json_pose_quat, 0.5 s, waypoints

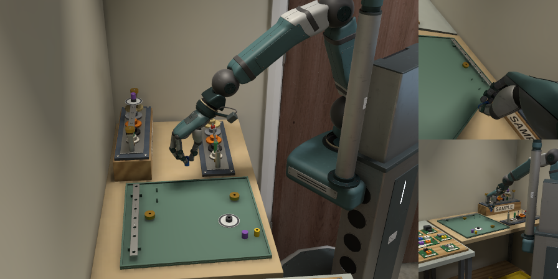R 255 483 899, 0 1 -100, 41 91 1, 5, tips 16 37 124, 23 54 125, 6 59 126. Base. Camera -689 1231 1641, 65 -57 -49, -66 -75 0
{"arm": {"position": [0.255, 0.483, 0.899], "rotation": [0.001, -0.208, -0.978, -0.005], "gripper": 0.005, "thumb": [0.016, 0.037, 0.124], "index": [0.023, 0.054, 0.125], "middle": [0.006, 0.059, 0.126]}, "base": [0.000, 0.000, 0.000]}

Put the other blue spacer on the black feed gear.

{"arm": {"position": [0.332, 0.314, 0.921], "rotation": [-0.001, -0.366, -0.931, 0.003], "gripper": 0.000, "thumb": [0.015, 0.040, 0.123], "index": [0.023, 0.055, 0.125], "middle": [0.006, 0.056, 0.124]}}
